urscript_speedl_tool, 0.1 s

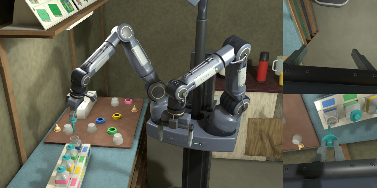R -350 745 1381, -29 96 7, -22 0 -98, 17. L 127 709 1101, 0 100 0, 93 0 -37, 110. Base. Camera 988, -1 41 91, 100 1 0

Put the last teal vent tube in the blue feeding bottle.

speedl(in_tool([0.018, 0.028, 0.039, 0.00, 0.00, 0.00]), a=5) # right
rq_move(223) # right
speedl(in_tool([0.000, 0.000, 0.000, 0.00, 0.00, 0.00]), a=5) # left
rq_move(0) # left
set_base([0.000, 0.000, 0.00])
